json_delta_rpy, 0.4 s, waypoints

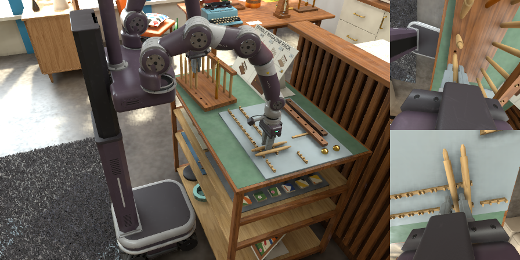R 480 -317 39, -1 0 -100, -1 -100 0, 22. L 345 192 172, 0 -1 -100, 99 12 0, 14. Base. Camera -145 -1156 908, 26 74 -62, 94 -34 -1

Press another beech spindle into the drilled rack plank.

{"right": {"position": {"x": -0.3, "y": -0.2, "z": -14.1}, "rotation": {"roll": -0.1, "pitch": -0.4, "yaw": 0.0}}, "left": {"position": {"x": -1.5, "y": 1.5, "z": -34.6}, "rotation": {"roll": 0.2, "pitch": -0.1, "yaw": 0.0}, "grip": 0.00}, "base": {"forward": 0.1, "left": 0.0, "turn_left": 0.0}}
